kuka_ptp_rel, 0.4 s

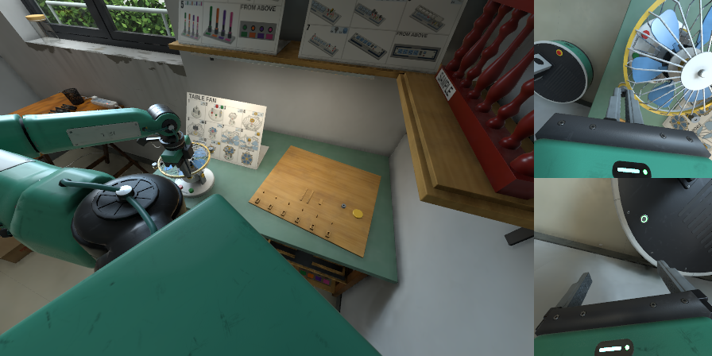R joints -52 11 -5 79 8 -26 44, -82 -305 435, 0 1 -100, 64 77 1, 110. L joints 80 123 -96 126 -94 75 132, 227 601 969, 0 0 -100, 77 63 0, 9. Torso joints 683. Base. Head 46 49. Camera 104 58 1471, 46 47 -75, 72 -70 0

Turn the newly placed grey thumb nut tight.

L: PTP_REL {A1 0.78, A2 -0.19, A3 -1.18, A4 -0.09, A5 -0.72, A6 -0.05, A7 29.48}
L: GRIP(9.4)
